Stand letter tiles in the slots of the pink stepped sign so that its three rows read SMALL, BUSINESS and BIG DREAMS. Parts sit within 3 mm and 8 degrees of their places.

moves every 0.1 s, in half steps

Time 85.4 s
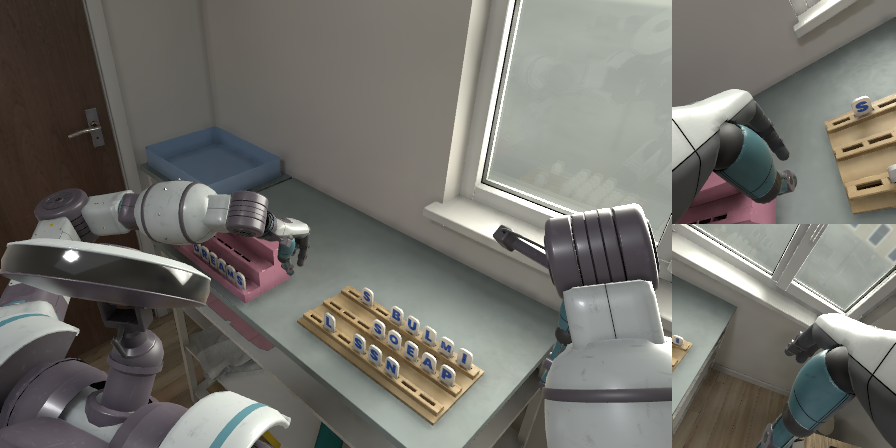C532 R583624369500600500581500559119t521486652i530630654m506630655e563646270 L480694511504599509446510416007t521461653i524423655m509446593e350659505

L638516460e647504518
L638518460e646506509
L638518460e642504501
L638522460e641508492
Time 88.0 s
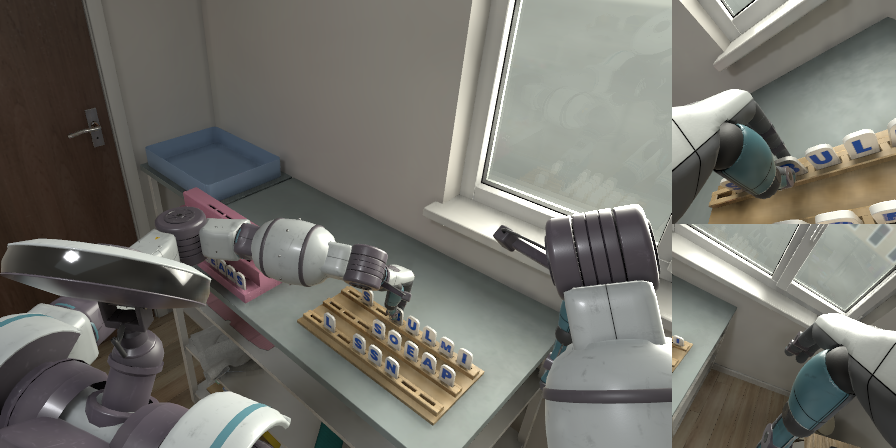C532 R583624369500600500581500559119t521486652i530630654m506630655e563647270 L541715493505599509446510416000t521456653i524428655m509446593e413667500

Lt500496500i501505500
Lt500498500i500502500
L500498500t501495498i501506498m500500499
L500484500t501488496i502513495m500500496
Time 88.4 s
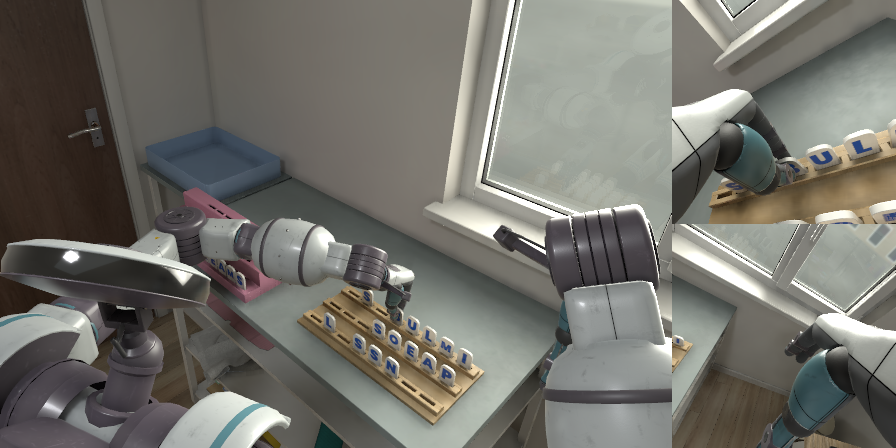C532 R583624369500600500581500559119t521486652i530630654m506630655e563646270 L541715493505599509446510416000t521454653i524431655m509446593e413667500

L500466500t502483494i503517493
L500436500m500500496
L495416502t502483494i503516494m500500496e500452500
L482408512m500500496e488446503
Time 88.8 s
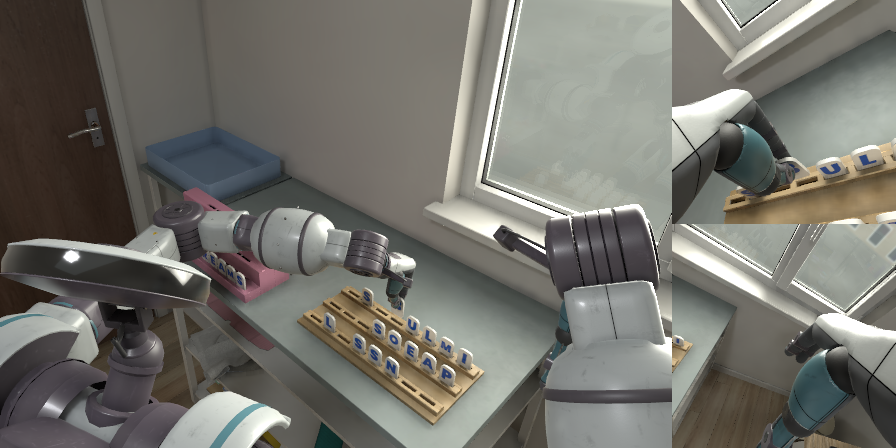C532 R583624369500600500581500559119t521486652i530630654m506630655e563647270 L541703493506599509446510416000t521453653i525432655m509446587e413662500

L464420523m500500496e466454509
L433440543e431472518
L406458561m500500496e403484523
L388468571e383492523
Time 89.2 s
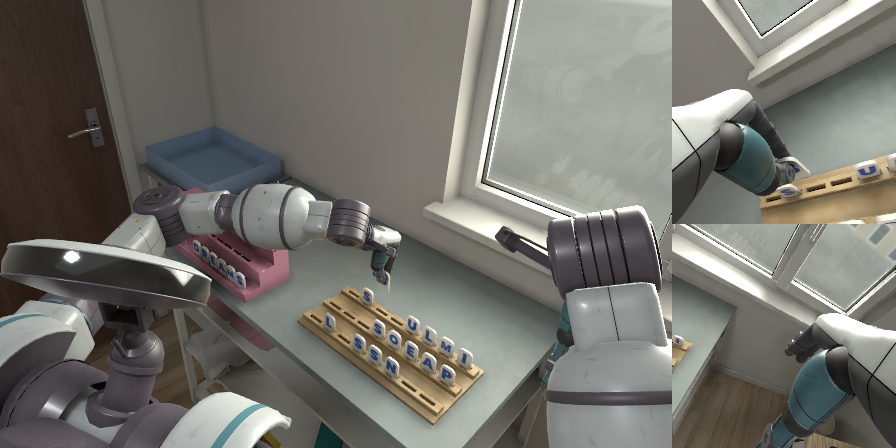C532 R583624369500600500581500559119t521486652i530630654m506630655e563647270 L529690501505599509446511416000t521452653i525432655m509446583e400655504

L386472572m500500496e381498518
L388472571e381496512
L388474571m500499498e382496505
L387472573e383496499
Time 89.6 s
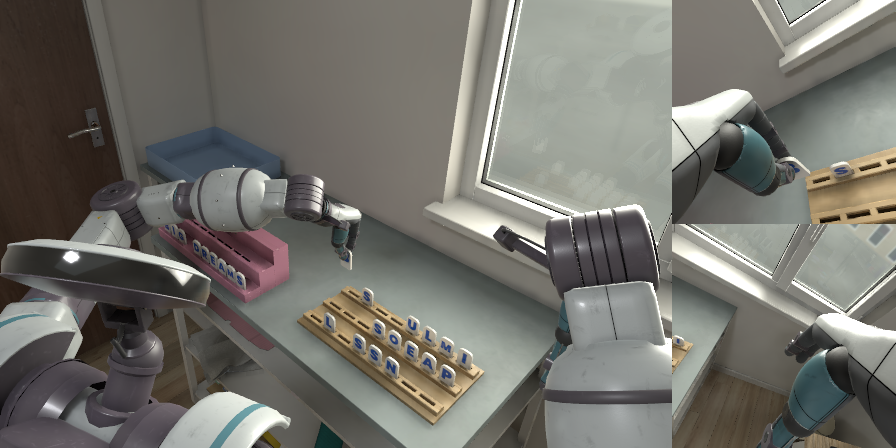C532 R583624369500600500581500559119t521486652i530630654m506630655e563647270 L505684516506599509446511416000t521452653i525432655m509445579e375654507

L386476572e385500493
L386476572e387498488
L387476573e393502484
L387478573e398504479
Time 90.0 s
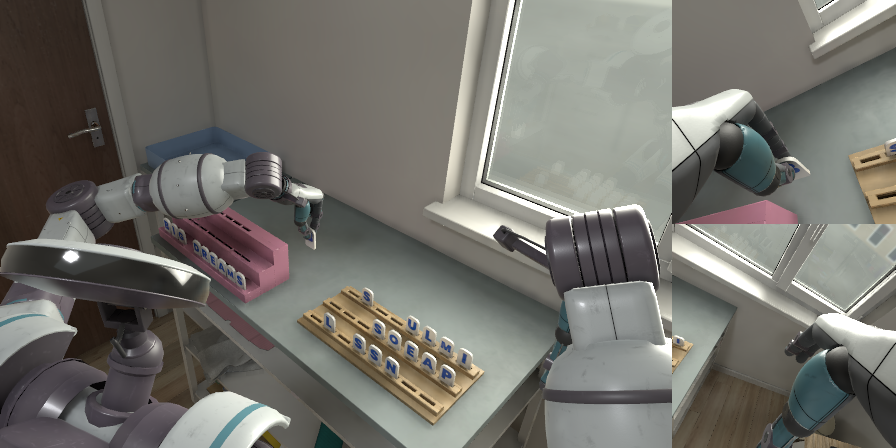C532 R583624369500600500581500559119t521486652i530630654m506630655e563647270 L482679531506599509446510416000t521452653i525432655m509445579e352654505

L387484573e397506475
L386492572e399508471
Re500500500 L386498572e404510469
L385500574500498500500e412510466
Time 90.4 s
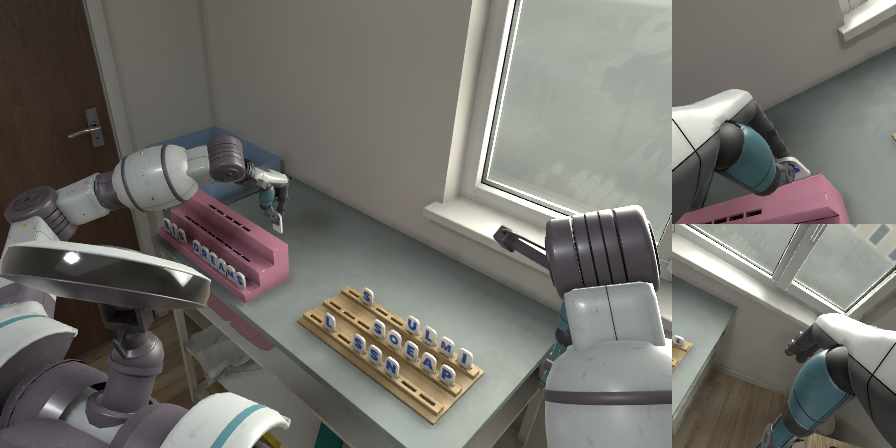C532 R583624369500600500581500559119t521486652i530630654m506630655e563647270 L459677545505599509446510416000t521452653i525432655m509445579e332656499

L385498574e419510465
L386504572e426514465
L386504572e429508462
Re501498503 L385504574
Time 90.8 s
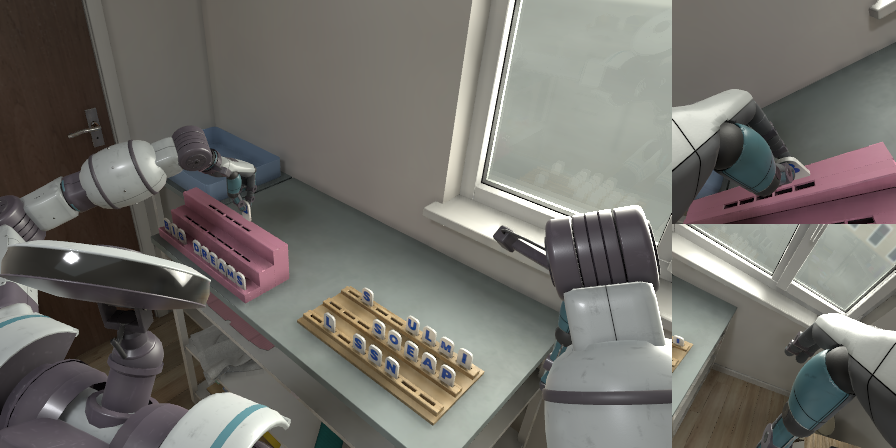C532 R583624369500600500581500559119t521486652i530630654m506630655e563646269 L435678560505600508447510416000t521452653i525432655m509445579e316658492

L385502574
L386510572
L387504575e455504469
L387512573e460502472
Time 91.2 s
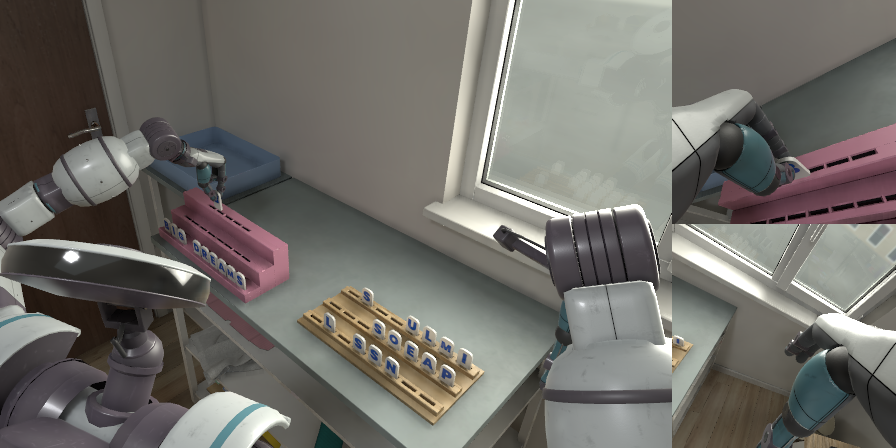C532 R583624369500600500581500559119t521486652i530630654m506630655e563646270 L412678576505600508447510416000t521452653i525432655m509445579e305660486

L388518571t503483494e466508474
L398522564e474510480
L412522556e482508486
L436518542502498501500e487504490
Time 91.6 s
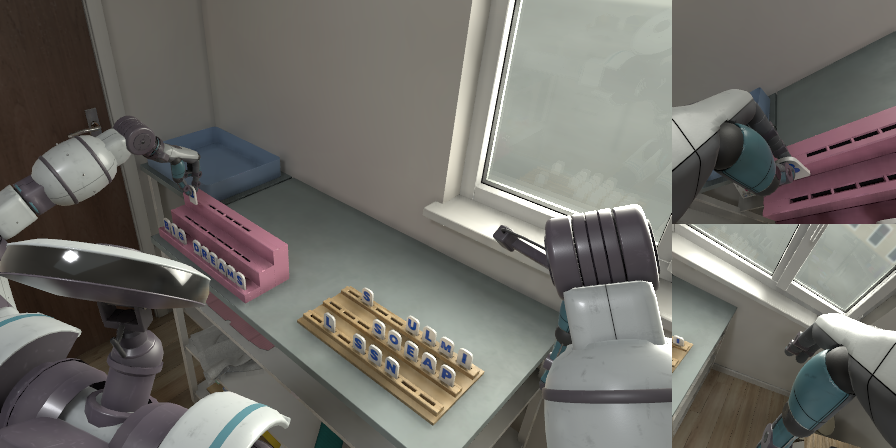C532 R583623369500600500581500559119t521486652i530630654m506630655e563646269 L393682588505600508447510416000t522452653i525432655m509445579e300662482

L458510527
L479506513
hold
hold
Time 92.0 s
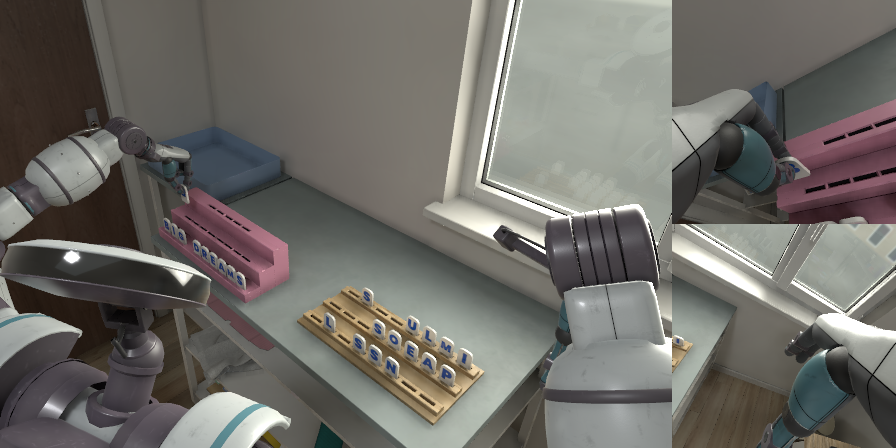C532 R583624369500600500581500559119t521486652i530630654m506630655e563647270 L385684593505599509447510416000t522452653i525432655m509445579e299662481

hold
hold
L500526500
L501550498501500503500
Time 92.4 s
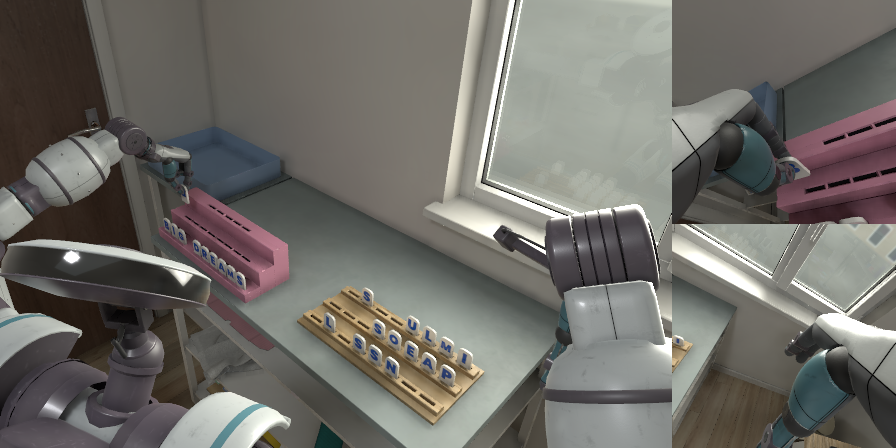C532 R583624369500600500581500559119t521486652i530630654m506630655e563647270 L385684593505599509447510416000t522452653i525432655m509445579e299663481

L501564498
L500556500
L497546501
L498534499t503487496i502512496
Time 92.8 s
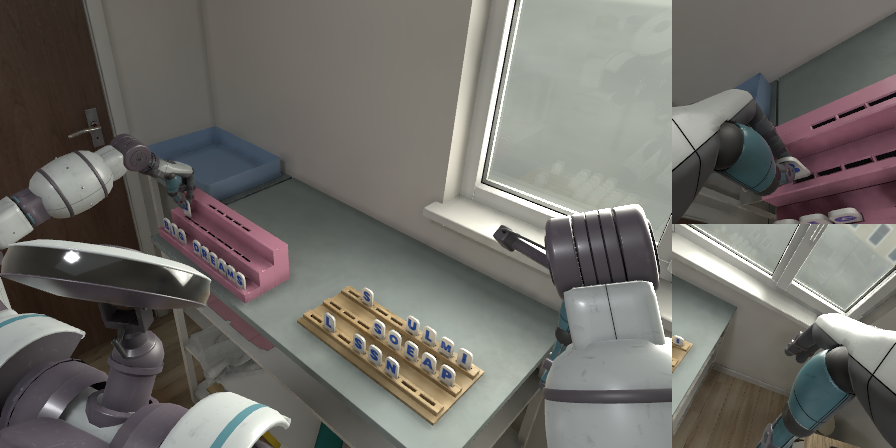C532 R583624369500600500581500559119t521486652i530630654m506630655e563647270 L385696593504599509447510416000t522452653i525432655m509445579e297666480

L500528500t501496499i501504499
L500524500t500501500i499500500
L500516500i499500500
Lt500501500i500499500
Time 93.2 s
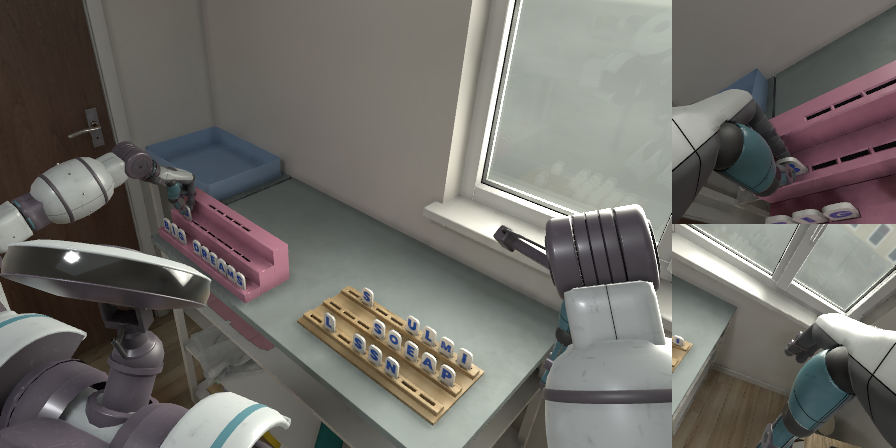C532 R583624369500600500581500559119t521486652i530630654m506630655e563647270 L385702593504599509447510416000t522454653i525431655m509445579e297668479

hold
Lt500503499i500497499
Lt500506500i499494499m500501504
L500496500m500502508
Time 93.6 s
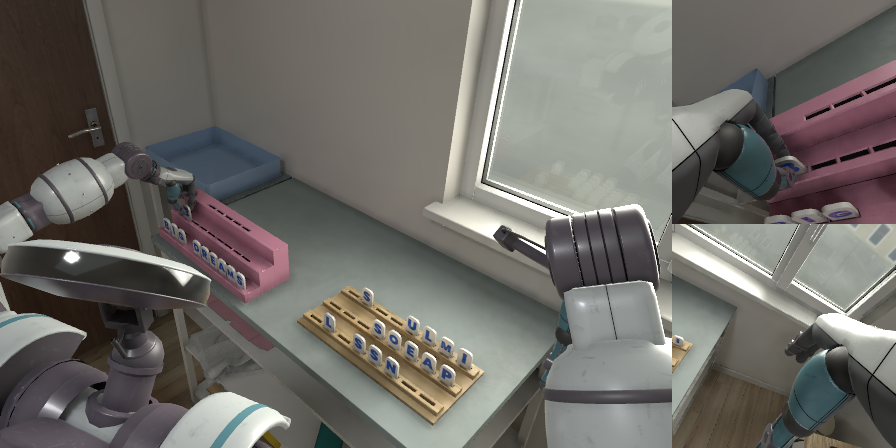C532 R583624369500600500581500559119t521486652i530630654m506630655e563647270 L385702593504599509447510416002t521458653i525426654m509445581e297668479

L500478500t500503500m500501509
L503458499t500502500i499497500e505484504
L512442492t500502500m500500503e505476504
L527438483m500500503
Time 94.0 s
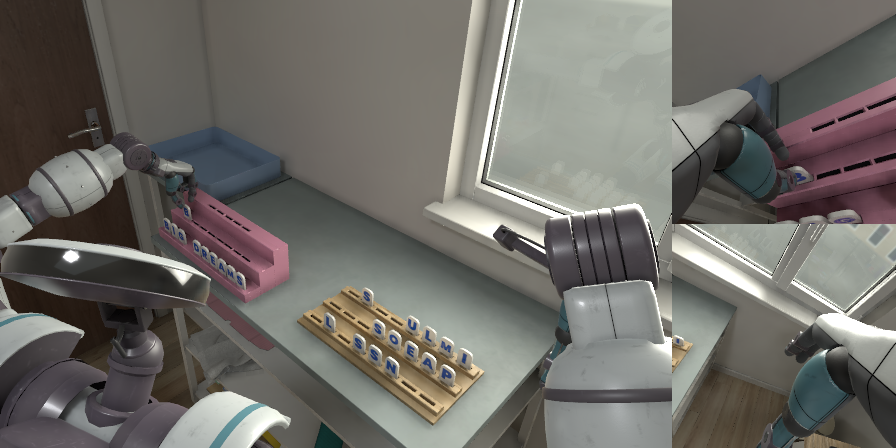C532 R583624369500600500581500559119t521486652i530630654m506630655e563646270 L386693592504599510447510416006t521461653i524423654m509446589e297665480

L558454462i500499501
L586474444m500500503
L604488432m500499503
L613490427e528492521
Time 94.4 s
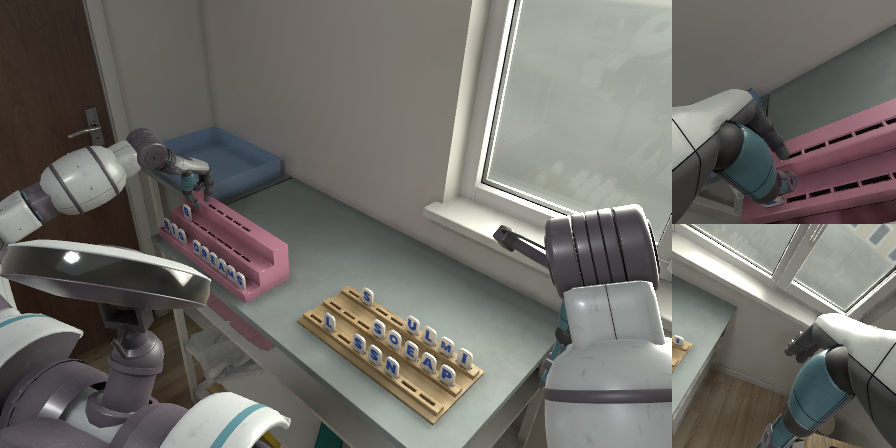C532 R583624369500600500581500559119t521486652i530630654m506630655e563647270 L404688580504599510447510416007t521462653i524422655m509446592e301664482

L616490424e536490527
L616490424e540488528
L613496425
L615494426
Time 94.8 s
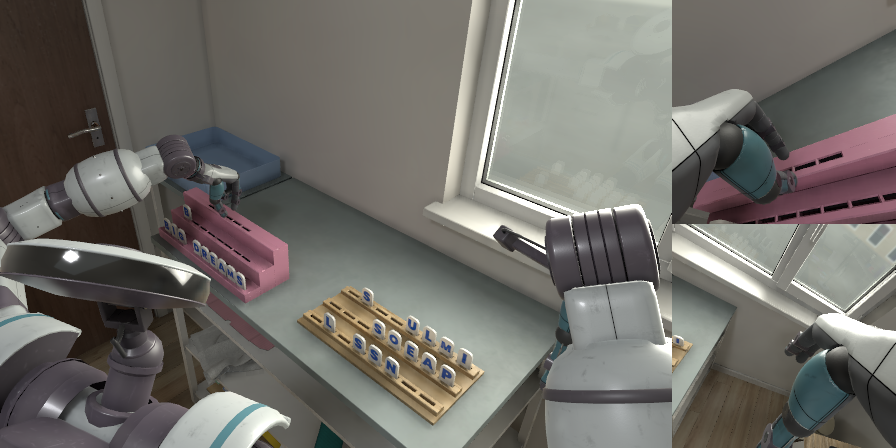C532 R583624369500600500581500559119t521486652i530630654m506630655e563646269 L427686565504599510447511416008t521462653i524422655m509445593e309662488

L615496426498502499500e562496538
L616496424e566492538
L613496425e577488538
L616498424e582490538
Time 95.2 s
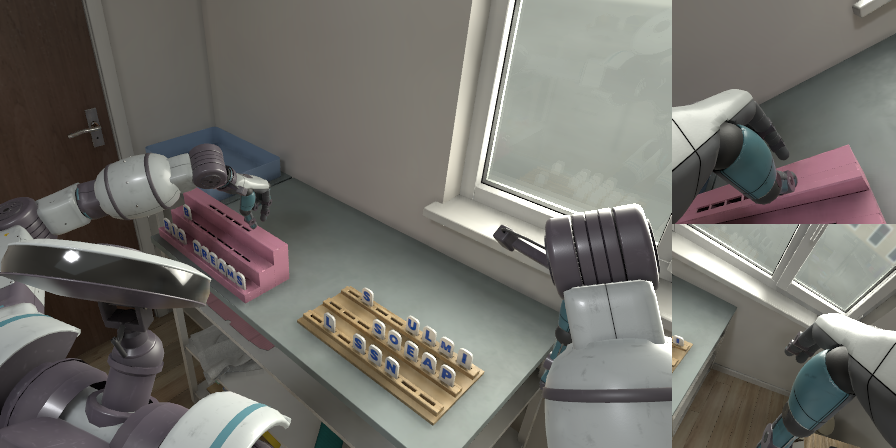C532 R583623369500600500581500559119t521486652i530630654m506630655e563646270 L451685549504599509447510416008t521462653i524422655m509445593e322660495

L615500426e591490537
L614506423e596492535
L615506426e597494532
L613516425e605500529
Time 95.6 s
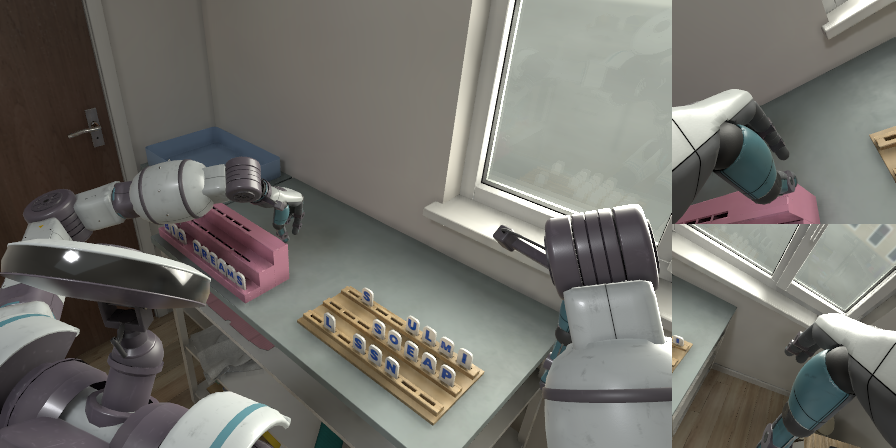C532 R583624369500600500581500559119t521486652i530630654m506630655e563646270 L474686534505599509447510416008t521462653i524422655m509445593e341659502

L613524425e605502524
L613528427e609504519
L613528427e614506515
L613528427e616508509
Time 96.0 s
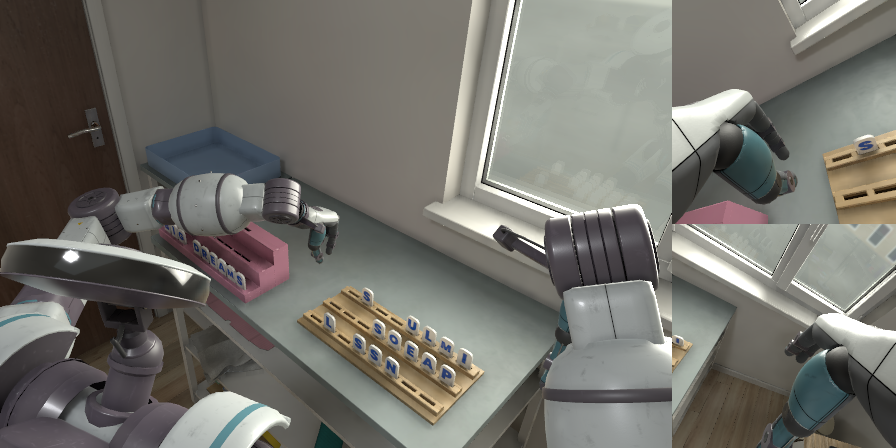C532 R583624369500600500581500559119t521486652i530630654m506630655e563646270 L497692519504599509447510416008t521462653i524422655m509445593e364659507

L611528426e614508504
L613528427e619508497
L613530425e620508491
L613530425e620510485
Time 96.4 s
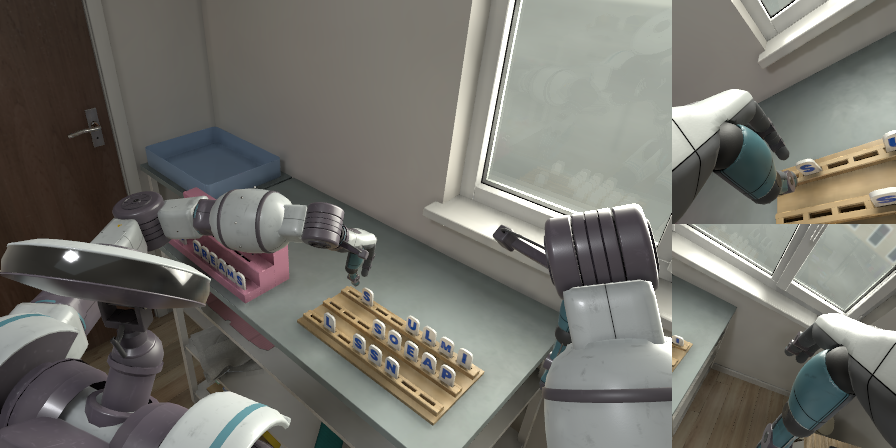C532 R583623369500600500581500559119t521486652i530630654m506630655e563646270 L520698503504599509447510416008t521462653i524422655m509445593e389661506

L611532426e619512478
L610532428e619512471
L601528433e605510469
L587524442499502497500e590510469
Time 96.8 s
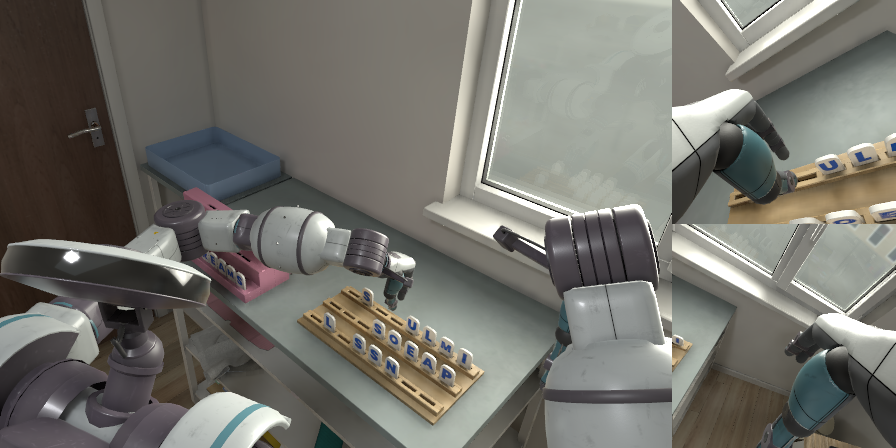C532 R583624369500600500581500559119t521486652i530630654m506630655e563646270 L542704489504600509447510416008t521462653i524422655m509445593e414663500

L564516458e563508475
L542510473501500498500
L519506486
hold
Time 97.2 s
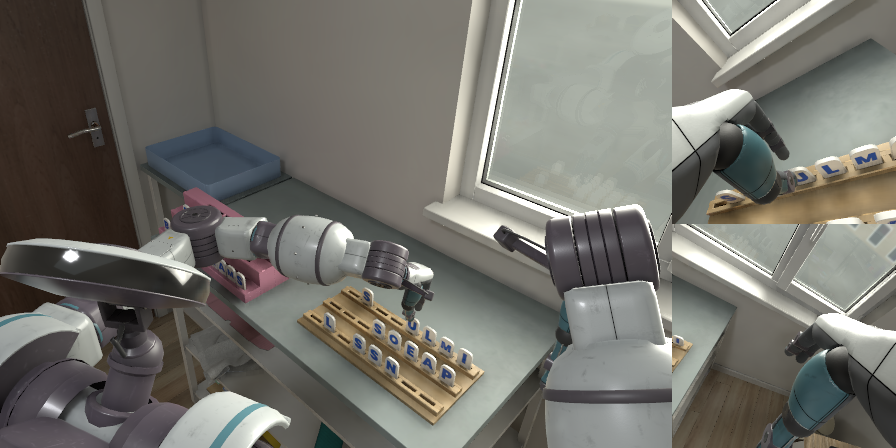C532 R583624369500600500581500559119t521486652i530630654m506630655e563646269 L550706484505599509446510416008t521462653i524422655m509445593e424664496

hold
hold
L501520503
L501540503t500499500i500503499
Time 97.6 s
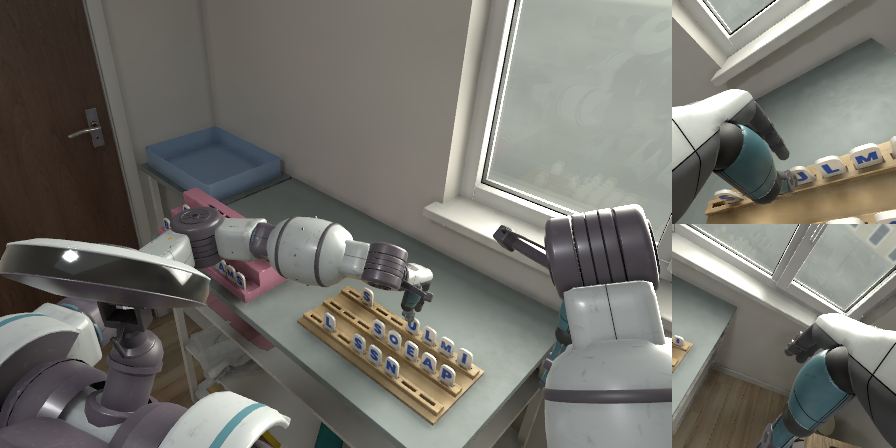C532 R583623369500600500581500559119t521486652i530630654m506630655e563646269 L550708484505599509447510416008t521462653i524422655m509445593e424665496

L502548501t500496501i500506500
L502538501t500496500e500516500
L500520500t500496500i501505500
Lt500495500i501506500
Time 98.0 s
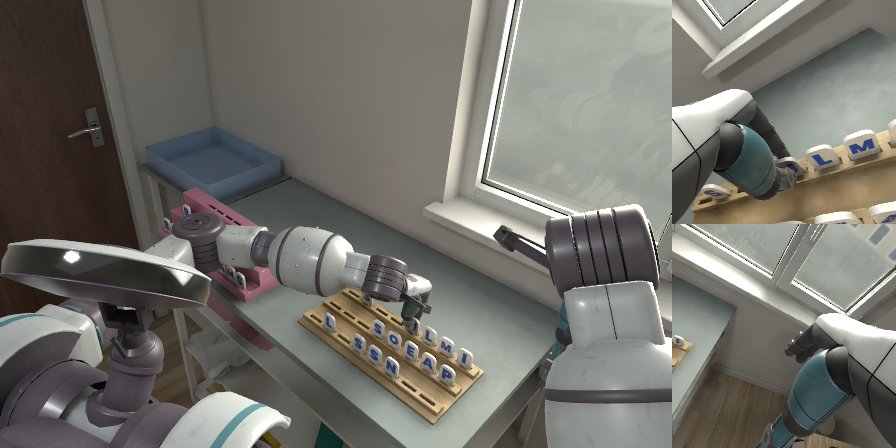C532 R583624369500600500581500559119t521486652i530630654m506630655e563646270 L550715484505599509446510416000t521457653i524428655m509445593e423669496

Li501506500
Lt500495500i501506500
Lt500499499i500503499
L500498500t500493498i501508497m500500498
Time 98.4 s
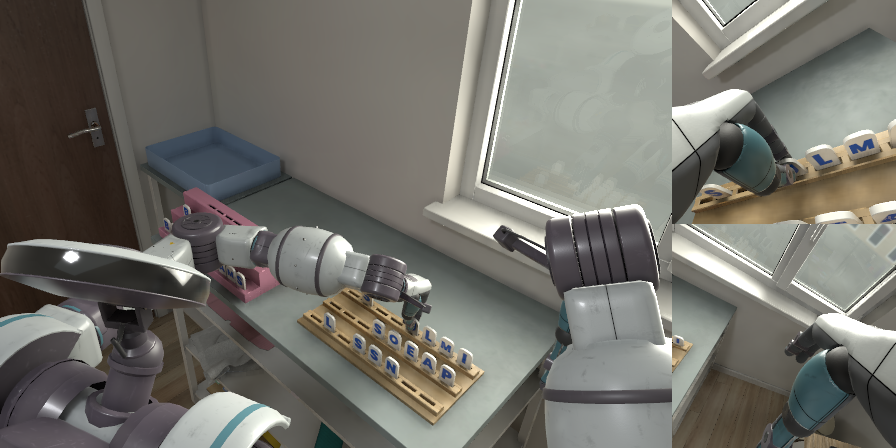C532 R583624369500600500581500559119t521486652i530630654m506630655e563646270 L550715484505599509446511416000t521456654i525433656m509445593e423669496

L500484500t501487495i502514494m500501496
L500466500t503479493i503515493
L500436500m500500496
L497414503i503518494m500500496e500452500
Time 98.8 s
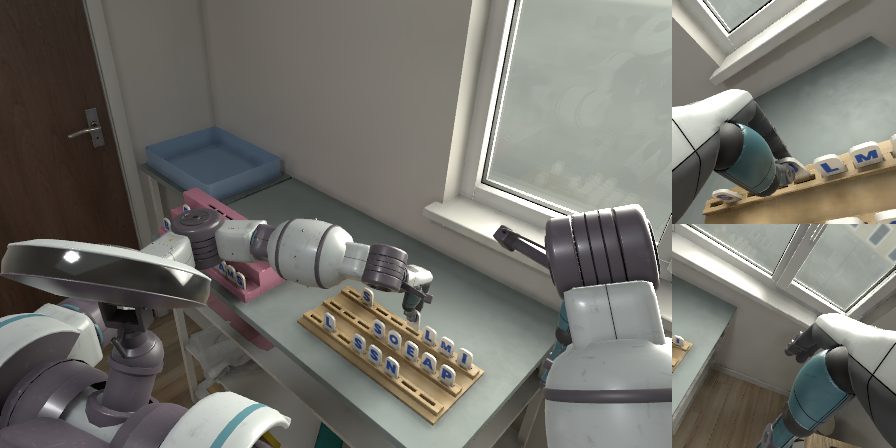C532 R583624369500600500581500559119t521486652i530630654m506630655e563646270 L550705484506599509446511416000t521453653i525433655m509446588e424666496

L482408512t502483494i503519493m500500496e484446506
L461420524499500502500m500500496e466458513
L431444544e430472526
L406460561m500500496e402484534
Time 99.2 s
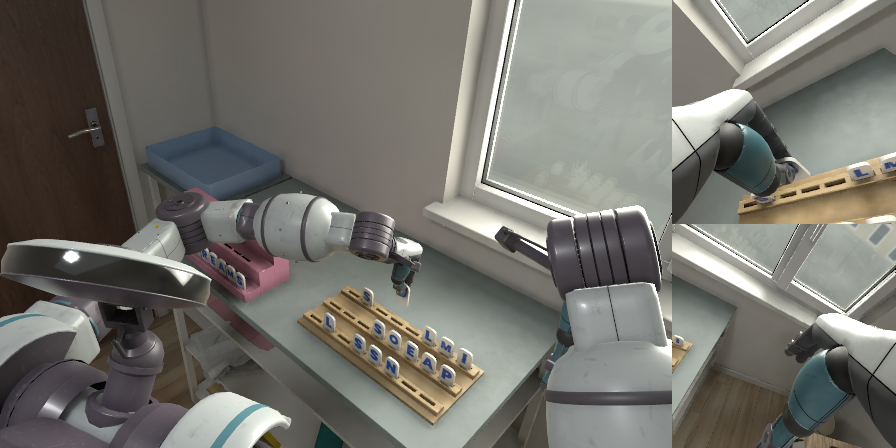C532 R583624369500600500581500559119t521486652i530630654m506630655e563646269 L540691491505599509446510416000t521453653i525433655m509446583e417657499

L389472574e382494536
L385476574m500500496e375498531
L386474572e374494524
L386476572t503483494m500499498e375498517
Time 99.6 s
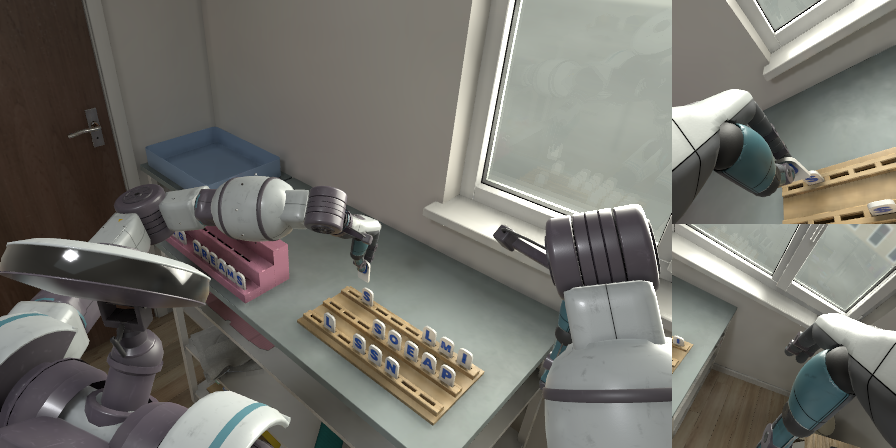C532 R583624369500600500581500559119t521486652i530630654m506630655e563646269 L517686505505599509446510416000t521453653i525433655m509446579e392656505

L386478572e375502511
L385476574e378502504
L386476572e383500497
L386478572e386500492
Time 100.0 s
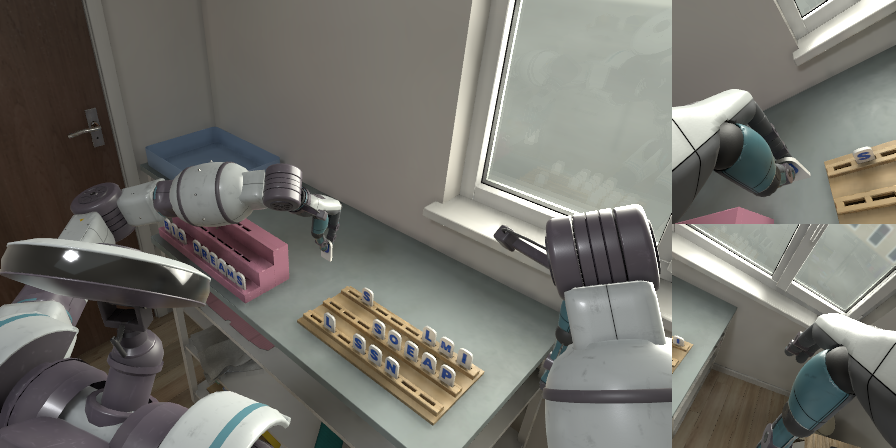C532 R583624370500600500581500559119t521486652i530630654m506630655e563646269 L493681520505599509446510416000t521453653i526433655m509445579e367656507

L386478572e388500486
L387480575e386502481
L385484574e390506476
L385490574500498500500e396508472
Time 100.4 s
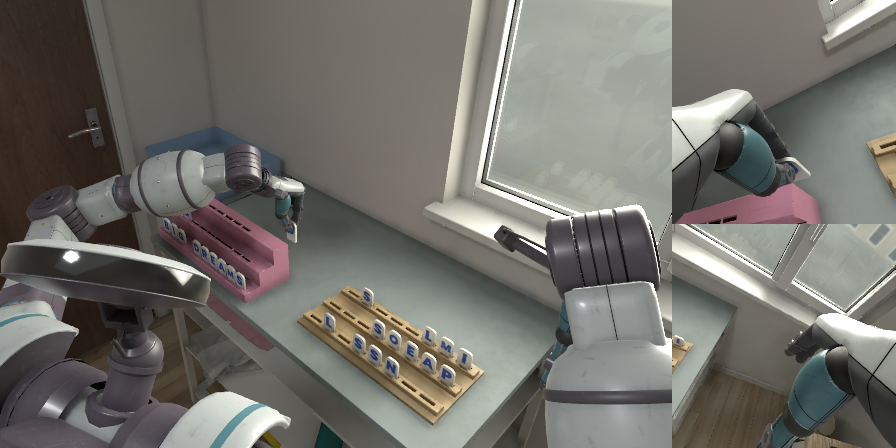C532 R583624369500600500581500559119t521486652i530630654m506630655e563646269 L470677535505600509446510416000t521453653i526433655m509445579e344657503

L385494574e403510468
L385500574e408510466
L385502574e413510464
L385504574e418510462
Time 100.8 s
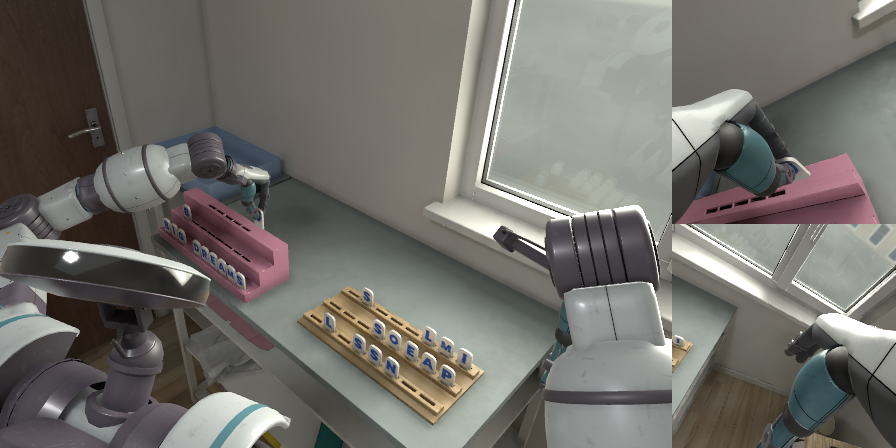C532 R583624369500600500581500559119t521486652i530630654m506630655e563647270 L446677551505600508447510416000t521453653i526433655m509445579e325659496

L385502574e422508459
Re501500503 L384506571e430510461
L383506573e437510464
L385508574e444510464
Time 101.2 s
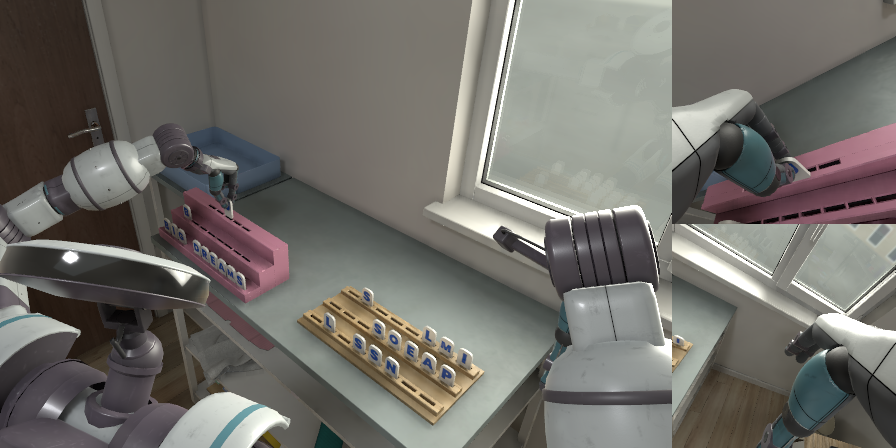C532 R582624369500600500581500559119t521486652i530630654m506630655e563647270 L422678566505600508447510416000t521453653i526433655m509445579e310661489

L387510575e448508464
L388518571e455508467
L396524564e464510473
L410522557t504483494m500499500e474510480
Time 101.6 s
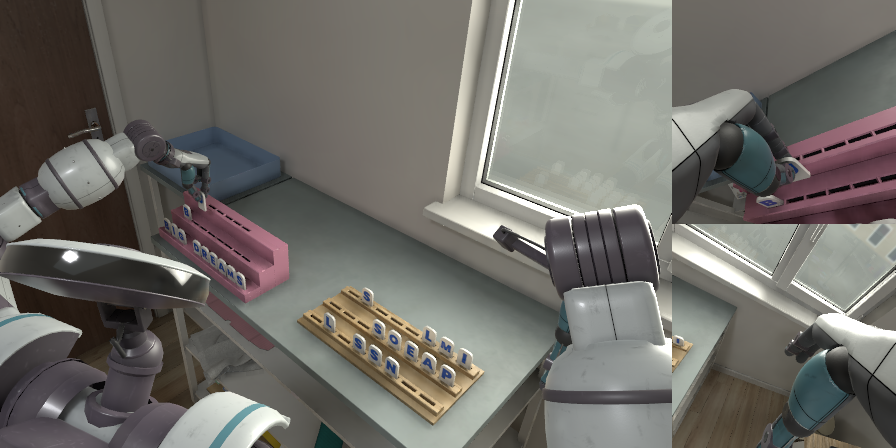C532 R582623369500600500581500559119t521486652i530630654m506630655e563646270 L400682580505600508447509416000t521453653i526433655m509445579e301662482

L436518542e482506486
L459510528
L482506512
hold
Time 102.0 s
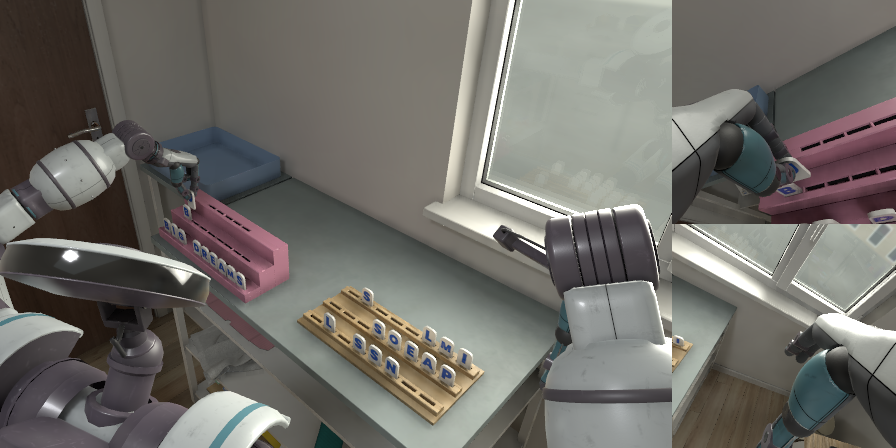C532 R583624369500600500581500559119t521486652i530630654m506630655e563646269 L392684585505600508447509416000t522453653i526433655m509444579e299663480

L500500500
hold
L500504500501500498500
L502524501505500498500
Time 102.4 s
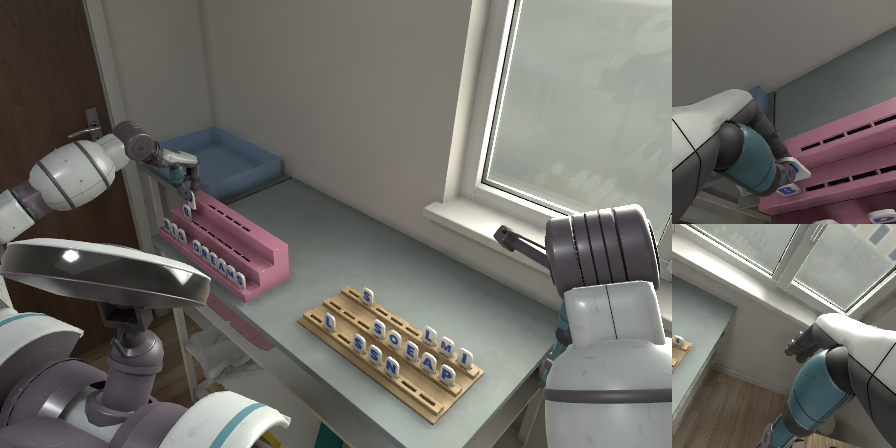C532 R583624369500600500581500559119t521486652i530630654m506630655e563646269 L392685585505599509447510416000t522453653i526433655m509444579e298664480

L502548501507500499500
L502560501507500499500
L502558501
L500546500
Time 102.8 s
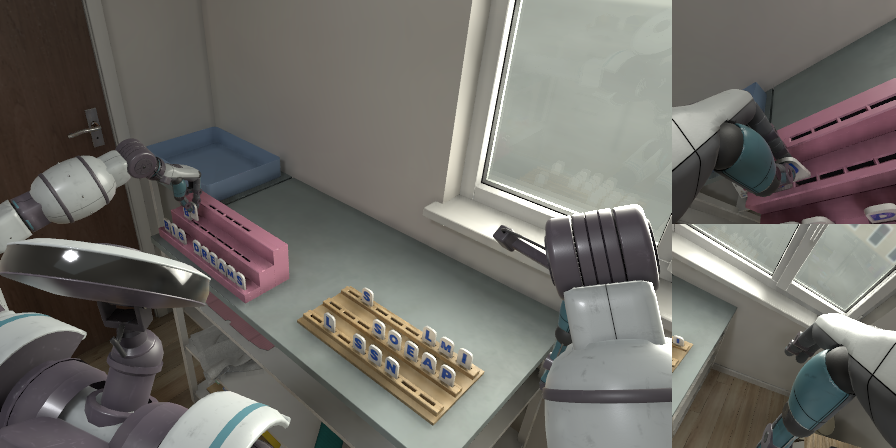C532 R583624369500600500581500559119t521486652i530630654m506630655e563646269 L393696585506599513447514416000t522453653i526433655m509444579e296667478

L500534500t503487496i502515495
L500528500t501496499i500505499
L500524500t500501500i500500499
L500516500i500500499
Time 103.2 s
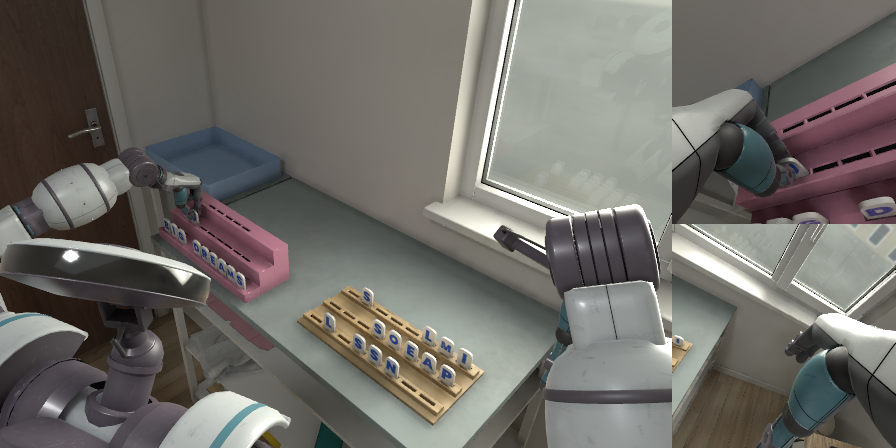C532 R583624369500600500581500559119t521486652i530630654m506630655e563646269 L393701585506599513447514416000t521456653i525433656m509444579e295669477

Li500498500
Lt500499499i499493501
Lt501501499i500492500
Lt501505500i499486500m500501504
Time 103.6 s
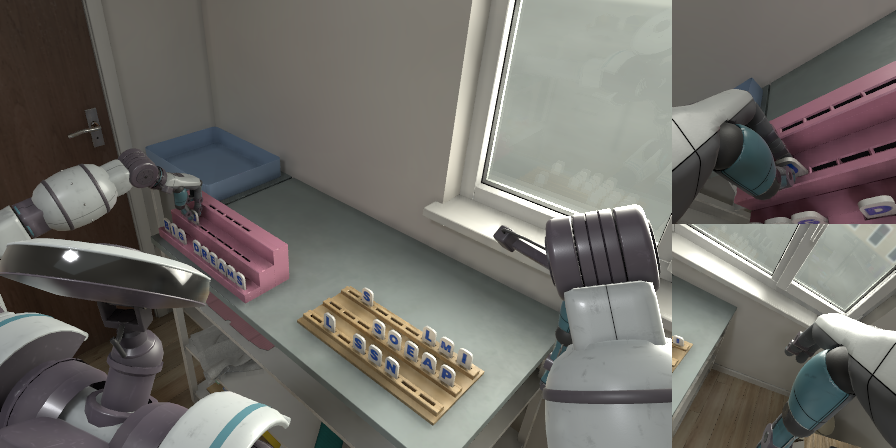C532 R583624369500600500581500559119t521486652i530630654m506630655e563646269 L393702585506599513447514416000t521456653i525431656m509444579e295669477

L500498500t500506500i498486499m500502508
L500478500t500504500i499495499m500502509e503490503
L503458499t500501500m500501509e503484503
L511438494t500501501i499501500e508482508
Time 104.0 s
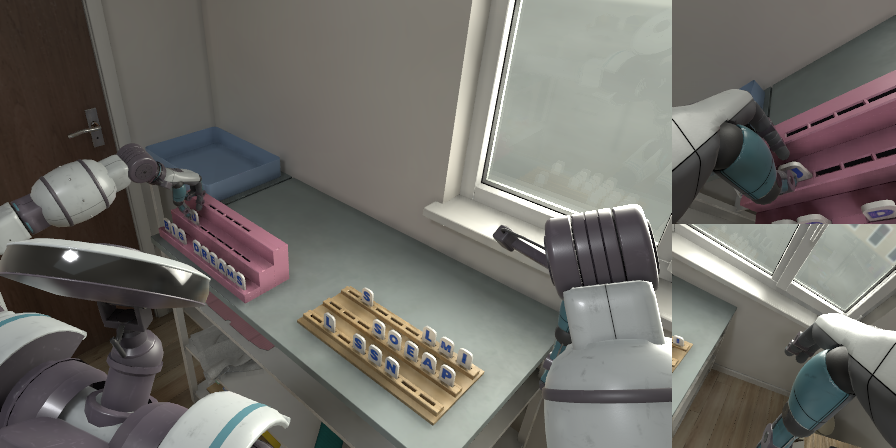C532 R583623369500600500581500559119t521486652i530630654m506630655e563646270 L393697585506599513447514416007t522461653i524422655m509446590e295668478

L526432485e512478512
L556446468m500499502
L586468453
L607486440497500501500
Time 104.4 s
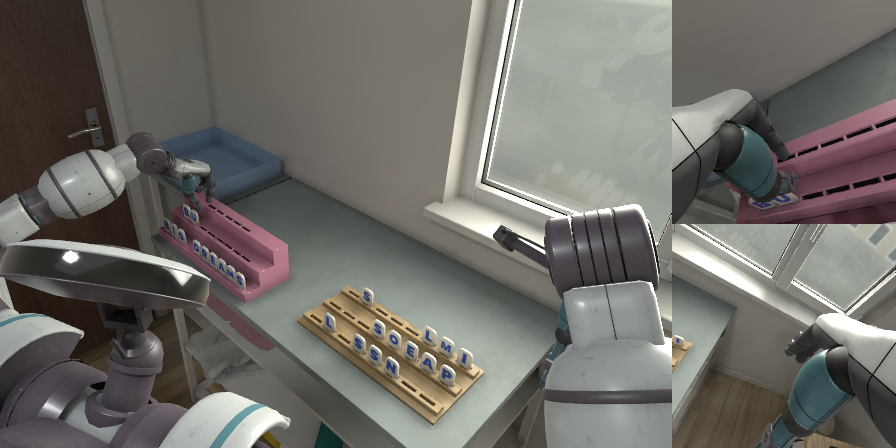C532 R583623369500600500581500559119t521486652i530630654m506630655e563647270 L406687578506599513447514416008t521462654i523422655m509446592e299665481

L615490437e548494536
L618492434e551492538
L618492434e556494537
L617494433e563498541
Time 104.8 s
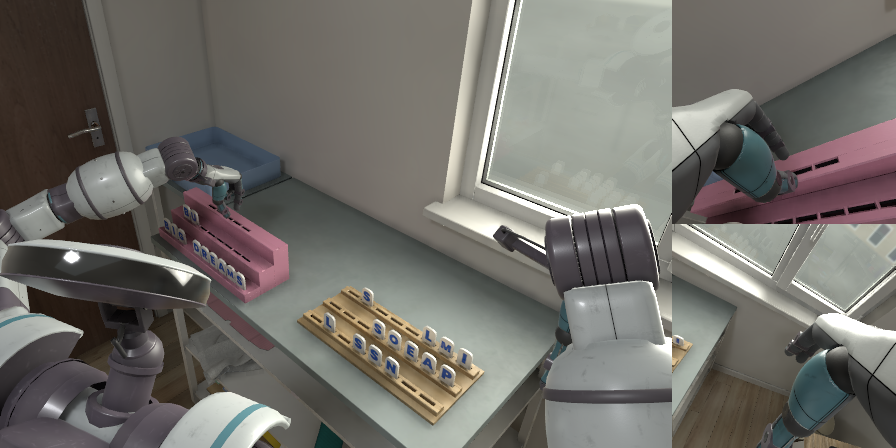C532 R583623369500600500581500559119t521486652i530630654m506630655e563647270 L430685564506599512447513416008t522462654i523422655m509445592e309664488

Re497496497 L618494434497500501500e571494542
L617502433e576498542
L618496434e581494540
L617502431498502499500e588494538
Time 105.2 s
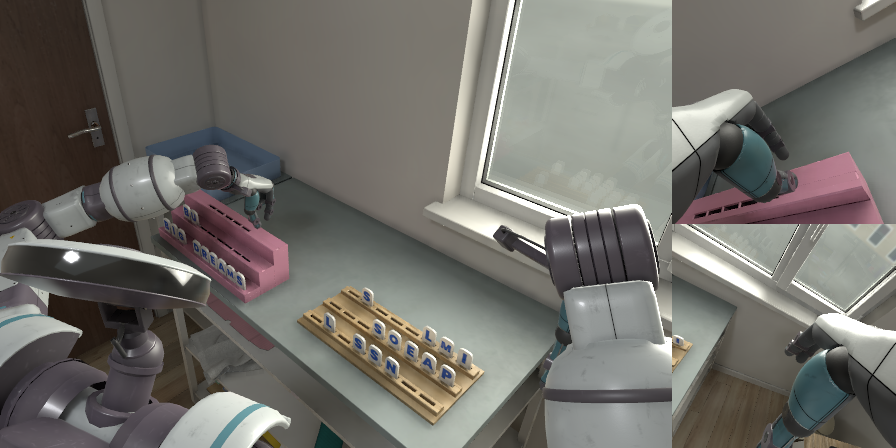C532 R583624369500600500581500559119t521486652i530630654m506630655e563646270 L454685550505599511447512416008t522462654i523422655m509445592e325663497

L618500434498502499500e593492536
L618508436e597498533
L616516435e603500530
L614528434497500501500e603504525
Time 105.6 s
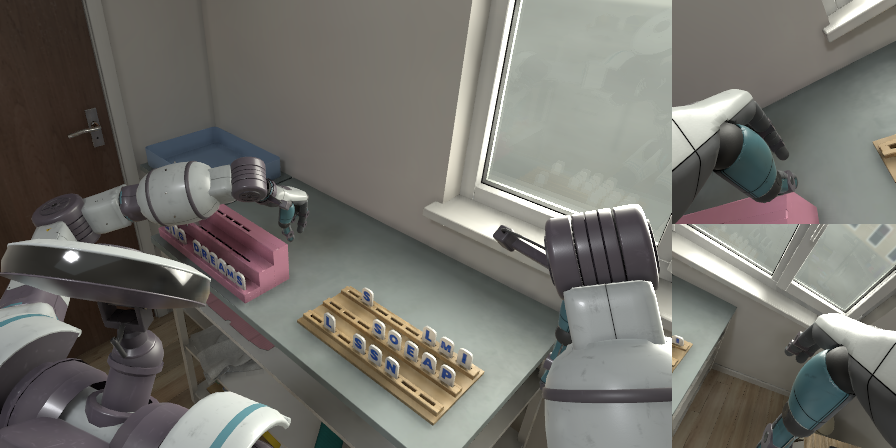C532 R583624369500600500581500559119t521486652i530630654m506630655e563646270 L477687537505599510447511416008t522462654i523422655m509445592e345662503

L611538435e602510521
L610544437e607514516
L610546439e604518511
L611546440e609518506
